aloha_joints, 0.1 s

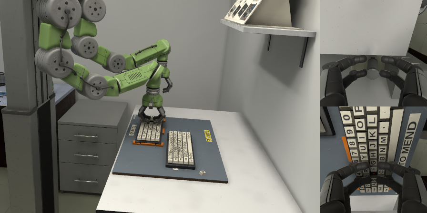R joints -44 -7 50 59 46 -117 -96, 389 136 39, 0 15 -99, -100 0 0, 17, tips 18 -17 131, 18 16 131, -18 13 129, -18 -13 130. L joints 39 -10 60 58 48 -135 11, 410 482 93, 0 5 -100, -100 0 0, 28, tips 18 22 130, 18 -22 131, -18 -22 131, -18 22 131. Torso joints 803. Base. Camera 459 -1273 575, -2 95 -31, 100 5 7
[0.688, -0.167, 1.040, 1.019, 0.843, -2.365, 0.188, 0.22, 0.018, 0.022, 0.130, 0.018, -0.022, 0.131, -0.018, -0.022, 0.131, -0.018, 0.022, 0.131, -0.764, -0.129, 0.874, 1.026, 0.797, -2.046, -1.676, 0.13, 0.018, -0.017, 0.131, 0.018, 0.016, 0.131, -0.018, 0.013, 0.129, -0.018, -0.013, 0.130, 0.803, 0.000, 0.000, 0.000]

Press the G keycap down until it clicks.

[0.688, -0.167, 1.040, 1.019, 0.843, -2.365, 0.188, 0.23, 0.018, 0.022, 0.131, 0.018, -0.022, 0.131, -0.018, -0.022, 0.131, -0.018, 0.022, 0.131, -0.764, -0.129, 0.876, 1.026, 0.798, -2.048, -1.675, 0.13, 0.018, -0.016, 0.131, 0.018, 0.016, 0.131, -0.018, 0.015, 0.130, -0.018, -0.016, 0.130, 0.803, 0.000, 0.000, 0.000]
